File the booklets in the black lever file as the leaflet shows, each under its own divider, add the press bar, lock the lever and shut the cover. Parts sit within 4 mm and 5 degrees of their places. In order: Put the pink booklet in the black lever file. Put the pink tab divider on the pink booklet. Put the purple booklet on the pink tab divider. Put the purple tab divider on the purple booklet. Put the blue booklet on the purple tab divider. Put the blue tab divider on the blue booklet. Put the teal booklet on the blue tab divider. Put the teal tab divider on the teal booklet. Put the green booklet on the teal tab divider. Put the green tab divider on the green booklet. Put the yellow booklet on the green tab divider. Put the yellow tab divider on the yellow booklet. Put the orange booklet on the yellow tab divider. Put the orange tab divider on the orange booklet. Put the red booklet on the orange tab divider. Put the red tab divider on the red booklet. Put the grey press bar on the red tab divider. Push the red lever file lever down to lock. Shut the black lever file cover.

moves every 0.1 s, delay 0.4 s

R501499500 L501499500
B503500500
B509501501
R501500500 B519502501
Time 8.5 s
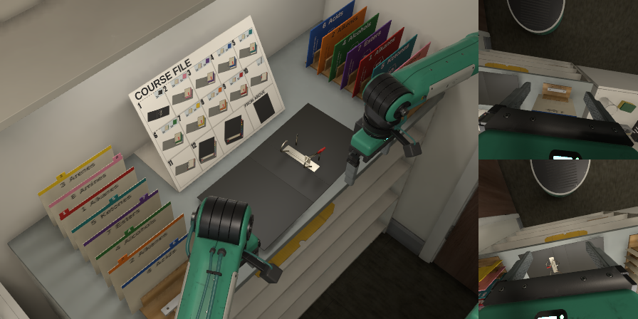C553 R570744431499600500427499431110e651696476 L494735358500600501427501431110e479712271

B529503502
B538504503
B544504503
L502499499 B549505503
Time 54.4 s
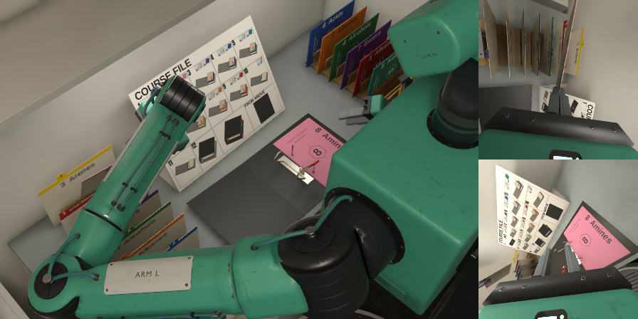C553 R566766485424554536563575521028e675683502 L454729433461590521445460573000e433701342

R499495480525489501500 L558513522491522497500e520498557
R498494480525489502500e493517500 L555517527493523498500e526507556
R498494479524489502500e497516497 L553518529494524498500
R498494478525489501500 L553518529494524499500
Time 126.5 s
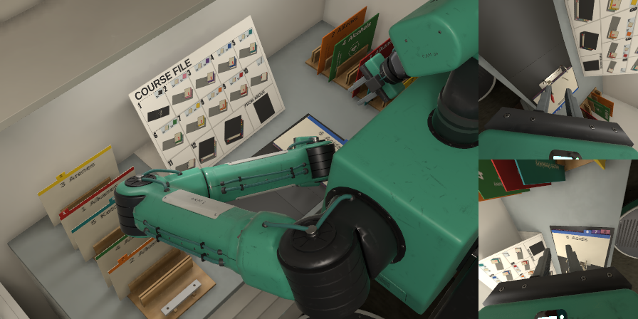C553 R577768509455587521559547435030e683675496 L534772455487579560494439579028e457716386

R537497530504501475500 L492497485508490498500
R534497526505501478500 L494497488507492498500
R526498519504501483500 L495498491505494499500
R516499512503500488500e491501507 L496499493503496499500
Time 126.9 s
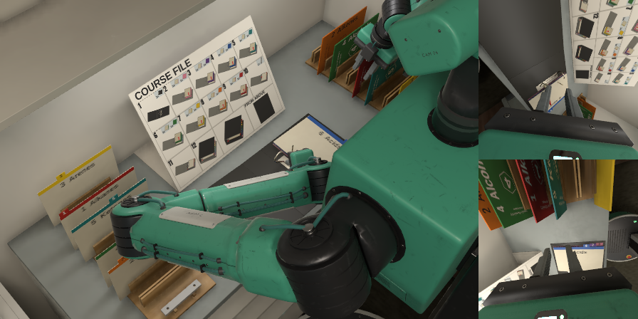C553 R585762525484598513567520428030e679675500 L530770448480570568478429567028e455722378

R508499505502500494500e495499504 L498499496
Re497499502 L499499498501499500500
hold
hold
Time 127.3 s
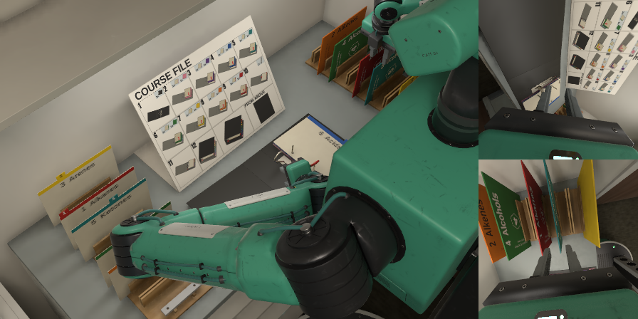C553 R598761536514598517569503428030e675677503 L527770443474564572468424556028e455727372

R503509501
R505519504
R506524505501500500500
R504524503501500501489
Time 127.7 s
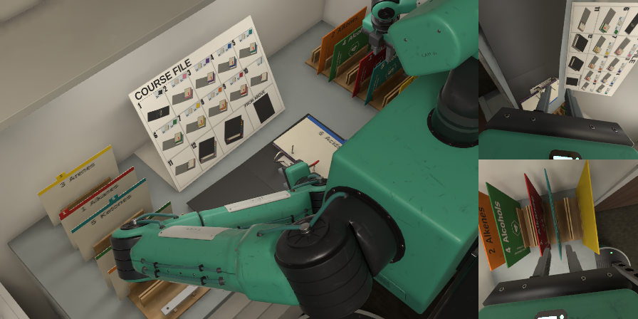C553 R600761538519597518570500428030e674676503 L526769442473563573467423554028e455728371

R504522501
R503517501500500500470
R502510500
hold
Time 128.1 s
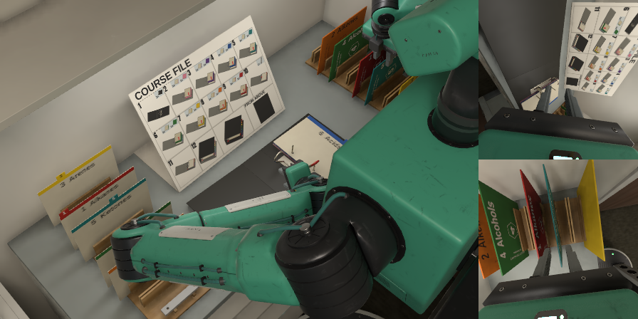C553 R601767540519596518570500428030e673677504 L526770442473563573467423554028e455728371

hold
hold
hold
hold
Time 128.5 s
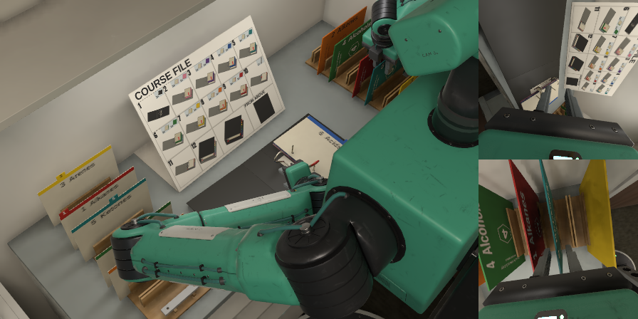C553 R603775541518597518570500428027e671679505 L526770442473563573467423554028e455728371

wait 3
R500495499
R500481498501500500500
R501464497502500501500
R502448496503500503500
R504438494504500504500
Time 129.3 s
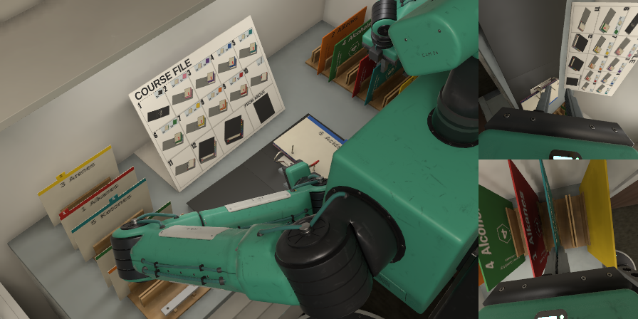C553 R603776541518597518570501428002e671679505 L526770442473563573467423554028e455728371

R506434492506500506500
R506436488508501507500
R493448481506508505500
R476460473501515502500
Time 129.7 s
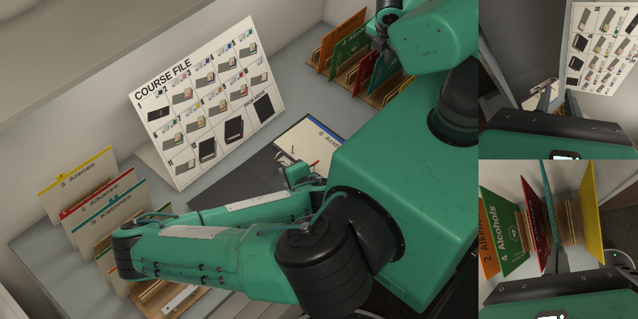C553 R603759540516596521569505428002e680674499 L526770442473563573467423554028e455728371

R459476469497521499500
R452490467493525496500e446508542 Le501500501
R456498469490526496500e444505538
R463498472489526496500 L502499498501500500500
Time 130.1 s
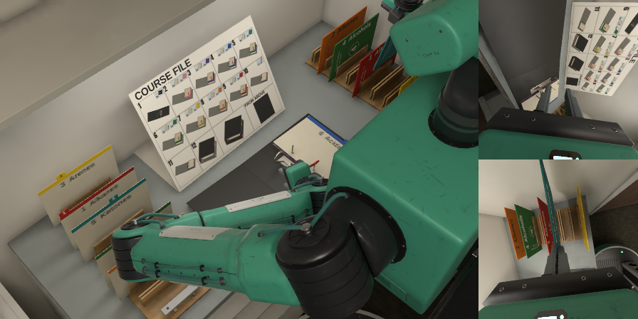C553 R603735534510595529563516424002e685671495 L527769442472563573467423554028e455728370

R474501476487526498500 L509501499506500498500
R481503480486525499500 L517504502511499497500
R485504484485524500500 L524507506517499495500e517520500
R486504486485524500500 L531509509522498493500e523526499
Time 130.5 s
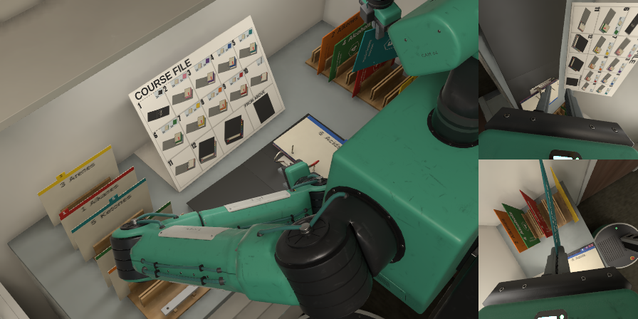C553 R585731522521597512533505406002e664674510 L526770443473563573467423554028e455728371

R486505487485524500500 L533510509525498492500e528529497
R485506487485523501500 L534509508526498492500e532529498
R484510488485524503500 L535510507527498492500e535528500
R485515490487524505500 L534510506527498492500e538527502
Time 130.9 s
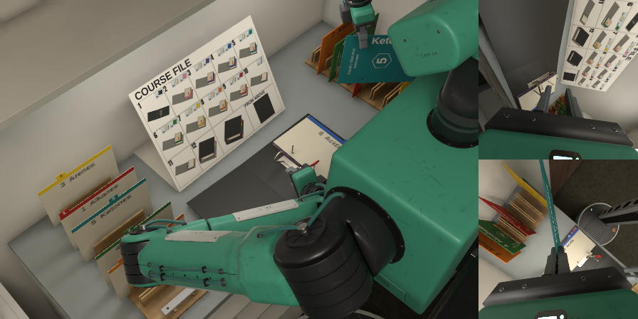C553 R577732515523597488502487401002e658675513 L532772444474553581463417543028e460734370

R485520492488525506500 L534509506527499492500e540524504
R485524493489525508500 L534509506526499492500e544522506
R484525494490525509500 L534509505526498492500e548520508
R484526495490524508500 L531508505525498492500e551520502
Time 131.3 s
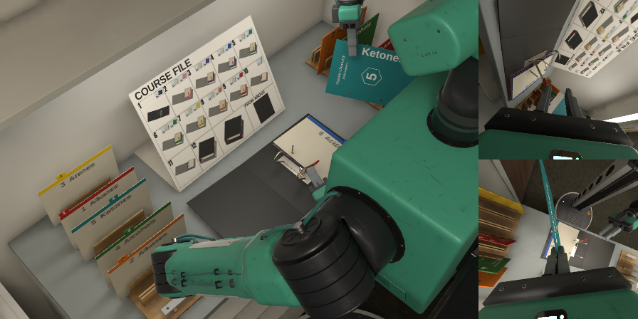C553 R570737510509590457466463414002e656678513 L548777449475519595451413505028e478749370

R481531495491522507500 L525505507521499493500e546517497
R478536494493519507500 L517502510515499495500e535510501
R479534493496511504500 L505498515508500497500
R483529494 L496494519503500499500
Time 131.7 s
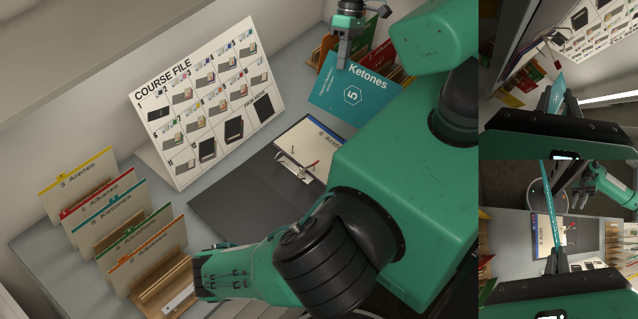C553 R563747508481582445443445438002e661682511 L562781452473485595441424472028e498758372

R489517495 L494495514
R496506497
hold
hold
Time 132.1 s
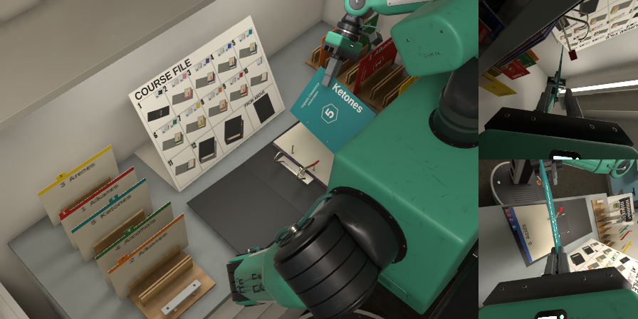C553 R555761506463574444436436457002e657688511 L568782457471469590437435457028e507760373

hold
hold
hold
L499499499
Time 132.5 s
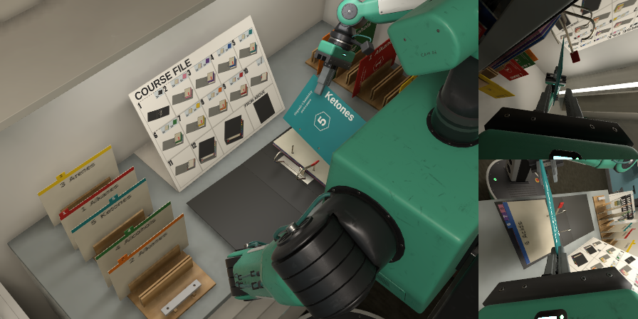C553 R553764505463574444436436457002e656689512 L567781460471469590437435457028e507760374

hold
L500499499
hold
hold
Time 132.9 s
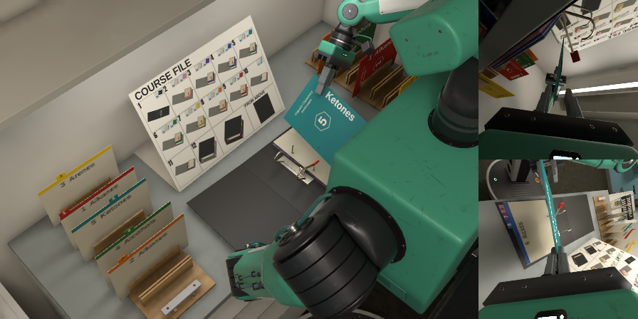C553 R553764506463574444436436457002e656689512 L567781460471469591437435458028e507760374

L496496511
L493493523501500499492
L491490527
L492492523500500500480
L495494513500500500500
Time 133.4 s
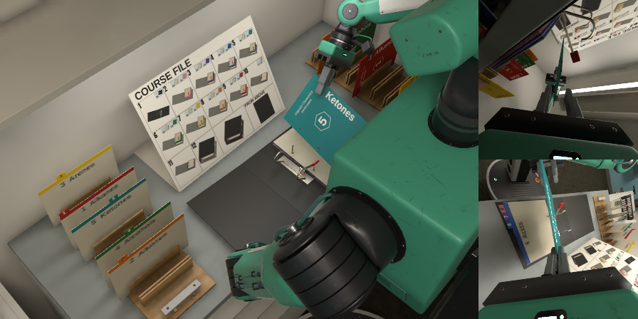C553 R553764505463574444436436457002e656689512 L566781462471469591437435458028e507759375

hold
hold
hold
L499498502
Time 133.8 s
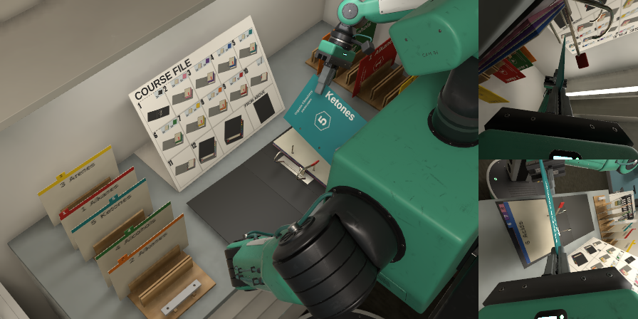C553 R553764507463575444436436457002e656689512 L563778471470469590437436457002e507757379

hold
hold
R500500494499500500528
hold
hold
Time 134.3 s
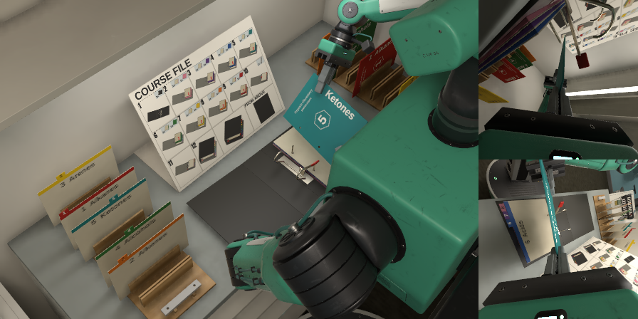C553 R553764507463575445436436457002e656689512 L563778471470468590437436457002e507757379

hold
hold
hold
R501497500500500500540 L500500498500500501500
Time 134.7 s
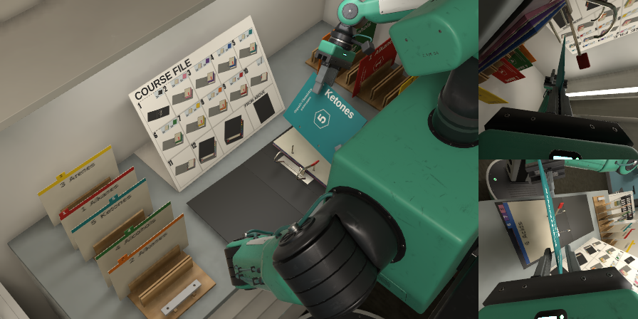C553 R553764505463574444436436457030e656689512 L563778472470469590437436457002e507757379

R505489507500500500540 L503504497498499505500
R509481512501499500540 L506510497494498509500e506500503
R506483503506497496540 L507512498490496513500e505499503
R499492489511494492528 L505513500487495517500
R490503475515492489500 L502513501485495519500
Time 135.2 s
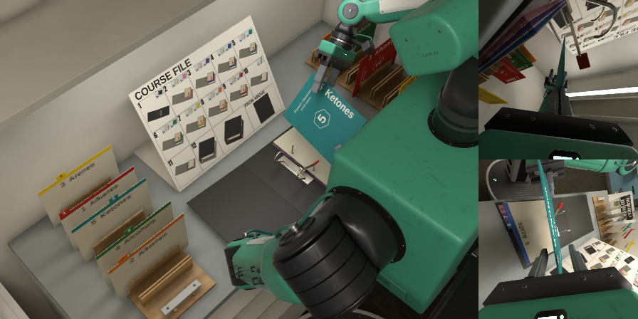C553 R554763507463574444436436457064e657688511 L563779472471469591439433458002e507757379

R485510467518491487500e469500512 L500513501484495520500
R483513464518490487500 L500512501483494520500
R483515465517490487500 L501512501484494519500
R483522468513493490500 L501512500485496518500e503499504
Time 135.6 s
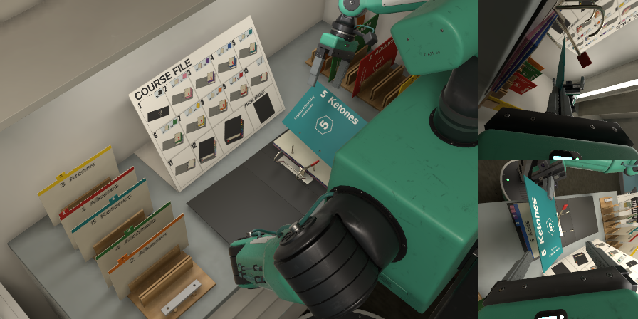C553 R554759504475584452434449445110e655686513 L565785472471479593459414468002e508757379

R482529471509495494500 L500512499486497517500e500499504
R484529477505498497500 L499510498488498513500e499499503
R488523485 L499507497492499508500
R494512492 L499503497496500504500
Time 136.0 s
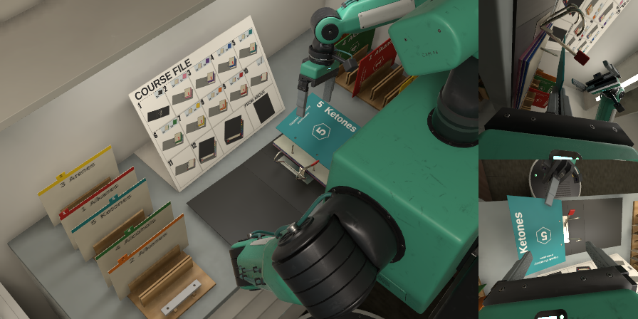C553 R546767490496596472436476427110e637688518 L565790473467493594487402489002e509757380

hold
hold
L500499499501500501500
hold
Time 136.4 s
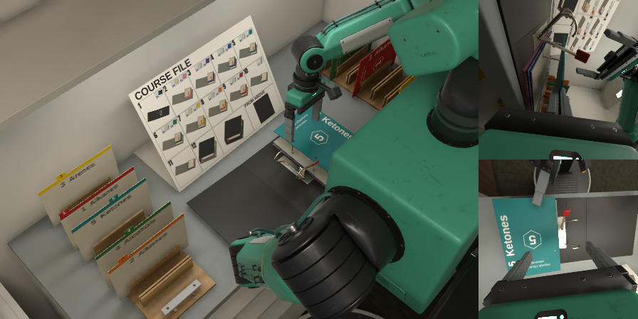C553 R541777484500597476436481425110e627694518 L565794472466501594501400502002e509757380

hold
hold
hold
L500498499
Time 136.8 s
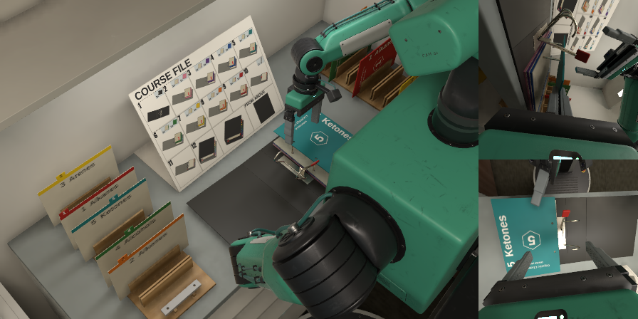C553 R541777484499597476436481425110e627694518 L565794472466501594502400502002e509757380

L501498498
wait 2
L500498499
hold
L499499497
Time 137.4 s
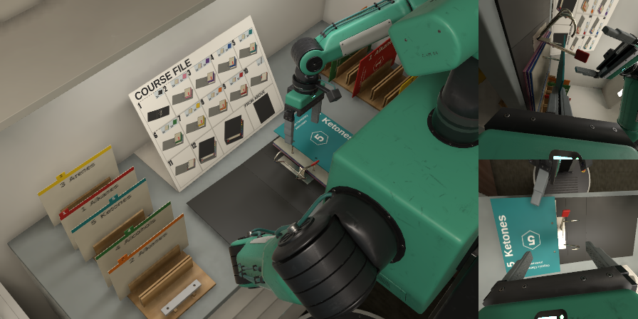C553 R541777484499597476436481425110e627694518 L565794472466501594502400502002e509757380

L498500494501501499500
L498501493500501499500
L498501496499500498500
L499501498497500497500
L500502499496500496500
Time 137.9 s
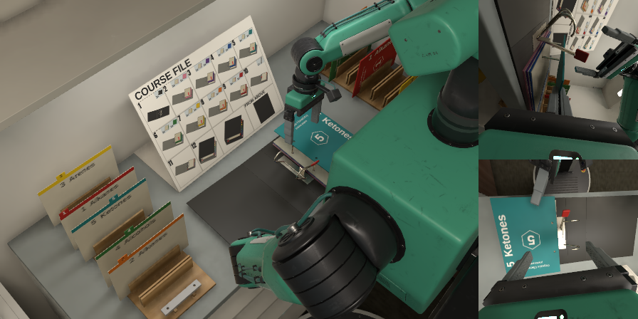C553 R541777484499597476436481425110e627694518 L565794472467501594501400501002e508757379

L500502499496500496500
hold
hold
L500506498
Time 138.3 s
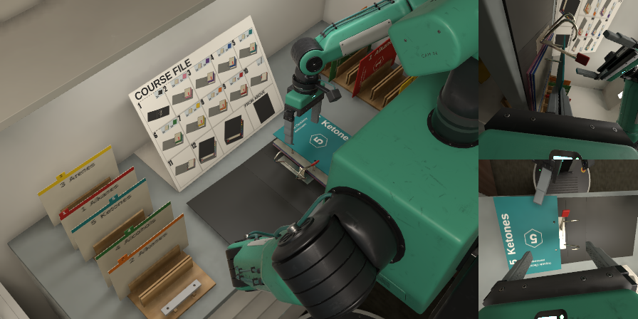C553 R541777484499597476436481425110e627694518 L564795470467505594498400505002e507758378

L500513498500500500515
L501510498500500500506
hold
L500499499
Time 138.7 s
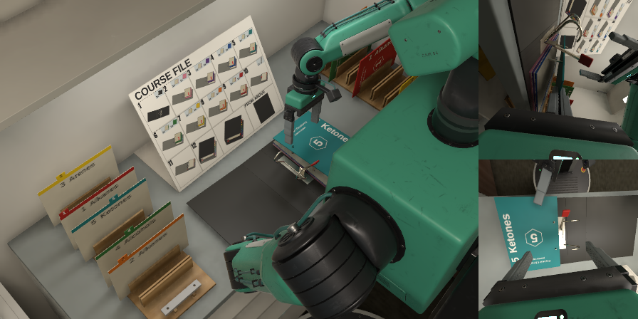C553 R541777484499597476436481425110e627694518 L564795470467509594495400508002e507758378

hold
hold
R501499499500499500460 L500499497
R502499500502496501460 L504497487
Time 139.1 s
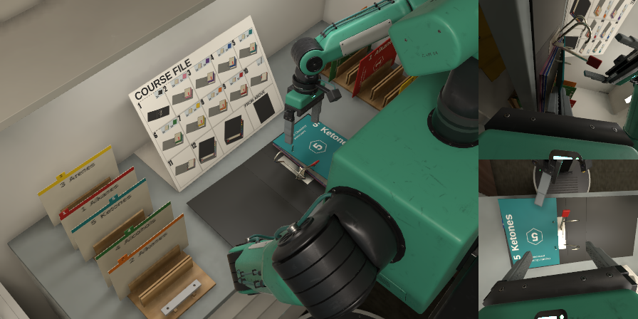C553 R541777484499597476436481425110e627694518 L565799470467509594495400508006e508759377

R504499501504493502460 L508494476500500500505e497503492
R506498501507490503460 L510491470e496503491
R508497502509487505460 L509489470500500500520
R510497503509485505466 L500488478497499497500
R511497504510483505500e510493500 L490487484492497493500
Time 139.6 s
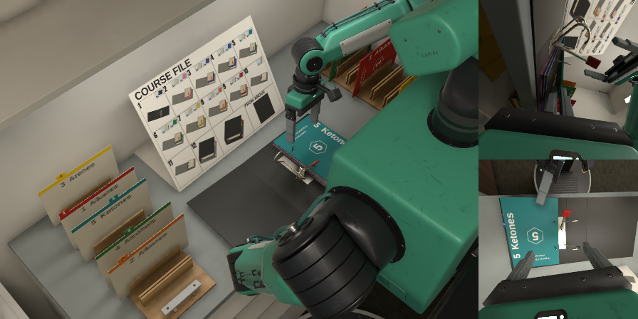C553 R541777484499597477438481424089e627694518 L565799469467509594495400508006e508759376

R510497504511482506500e511492500 L480484485487495489500
R509497504511482506500 L475480482484494485500
R510497504511483506500 L470477479482493484500e472497481
R510496504511483506500 L466476478481493484500e470494481
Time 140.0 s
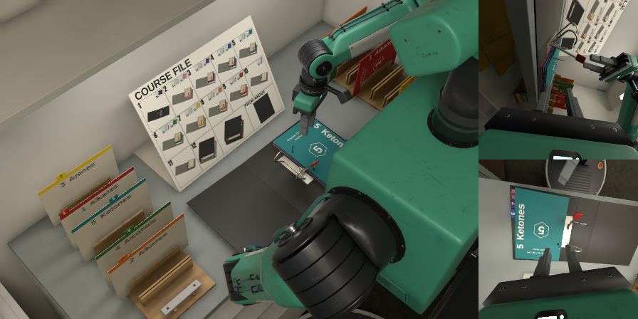C553 R545776485497599488454487412028e631692518 L568795457467512594493401510030e505760372

R510496503511482506500 L457477479483494487500e464490480
R510497503511482505500 L448479481485495490500e459486478
R509497503510483505500 L444481482487496492500e457483478
R508496503510483506500 L442481483487497493500e456479477
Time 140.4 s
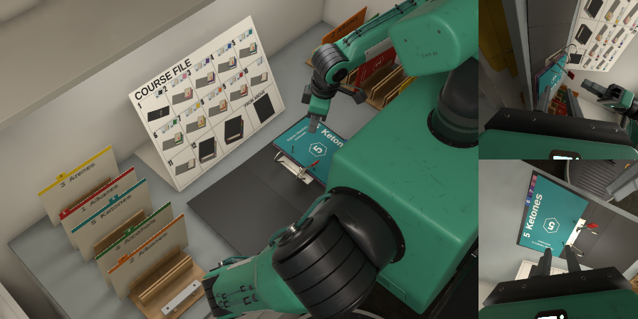C553 R549775488489599503482501402028e638689518 L556786449465543583469411533030e491759362

R509496503511483506500 L443482483487497493500e457476477
R510496503511483506500 L444481483488497493500e459473477
R510496502511482506500 L443481482488497493500e460470476
R509495503511482506500 L443481482487497493500
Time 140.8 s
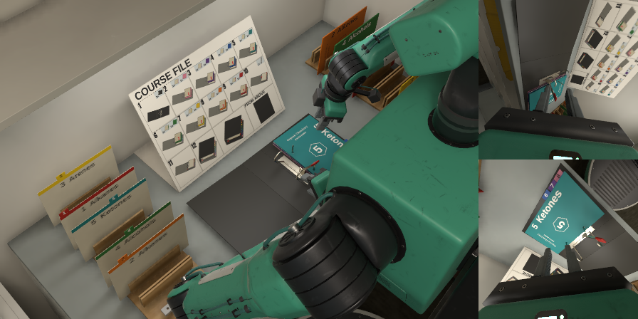C553 R553774490479597514507516402028e646687516 L535777442468565569454426549030e473752353

R509495502511483506500 L442481482487497493500
R509496502511483506500 L443482483487497493500
R509496502511483505500 L442483485486497494500
R509496502511483505500 L441486489485497494500
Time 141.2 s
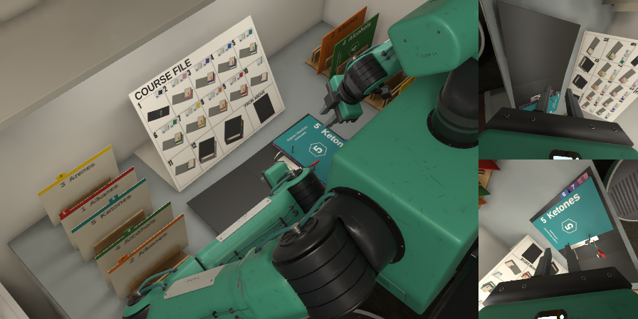C553 R557773492466591522529533410028e656685513 L511769435474579555445441559030e456740342

R509495502510483506500 L440490494484497495500
R509495501510482506500 L439494498483497496500
R509495501511482506500 L439498503483497497500
R509496501510483506500 L440501507483497497500
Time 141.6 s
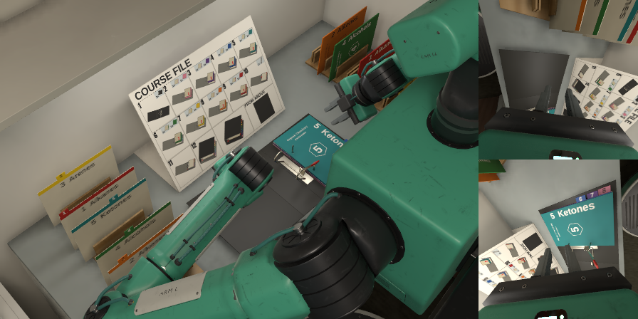C553 R561772493453584526547549427028e666683508 L486761429480591537438459567030e444725333

R509497501509485505500 L440503510482498498500
R508497501508487505500 L443503510483498499500
R505497500506490504500 L454502508486498499500
R504497499504493502500 L468501505490499499500
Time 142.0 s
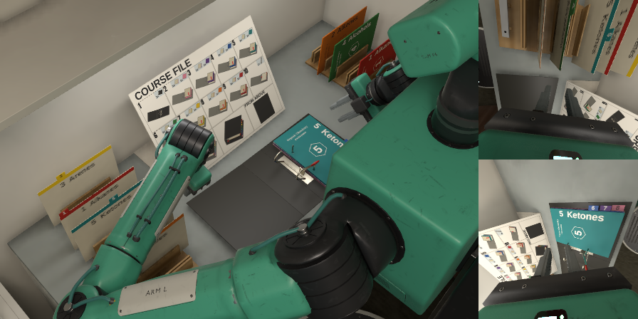C553 R564770494441577525558562446028e673681503 L464760429484597517433477571030e440718334

L483500501495500500500
R501499498501499501500
R500499498 L499499498
hold
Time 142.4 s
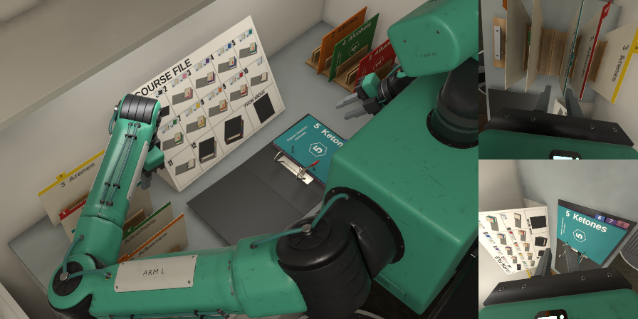C553 R567769495432570521562570466028e680678499 L441761434488599493431497572030e438712345

hold
hold
L501500499
R500499499 L501500499
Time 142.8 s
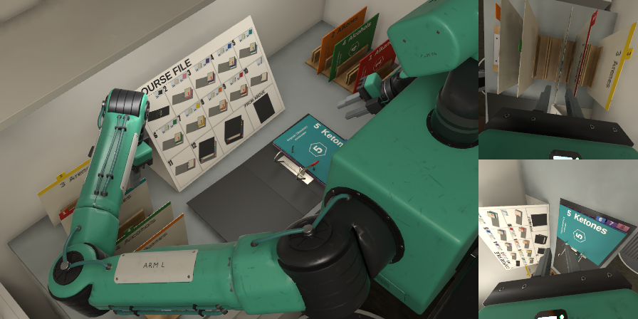C553 R568769495430569520562572469028e681677498 L436761434488599488431500572030e438711348

L501500499
hold
R500499499
hold
L499505498
L498514497500500501500
L497522495
L497525495
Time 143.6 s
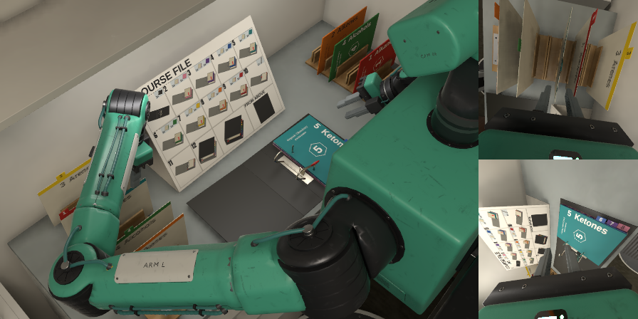C553 R568769495431569520562572469028e681677498 L436761434488599488431500572030e438711348

L497524495501500500487
L497520496
L498514496500500500483
hold
